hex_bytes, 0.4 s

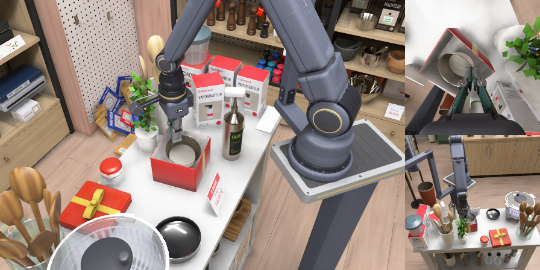R -69 663 702, 0 100 0, -44 0 90, 2. Camera 761, 0 69 73, 100 0 0

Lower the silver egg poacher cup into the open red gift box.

802800A2E800800800FEF
